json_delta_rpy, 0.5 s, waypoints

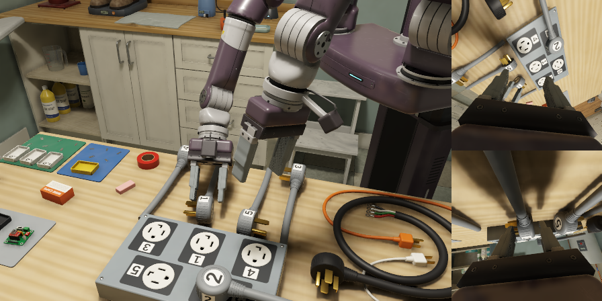R 549 155 49, 31 66 -69, -90 43 0, 50. L 495 300 207, 25 0 -97, 93 26 24, 72. Camera 716 772 578, -27 -80 -54, -95 32 0

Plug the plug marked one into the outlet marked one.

{"right": {"position": {"x": 0.3, "y": 0.3, "z": -0.2}, "rotation": {"roll": -0.1, "pitch": 0.1, "yaw": 0.0}, "grip": 0.00}, "left": {"position": {"x": 0.1, "y": 0.1, "z": 0.0}}}
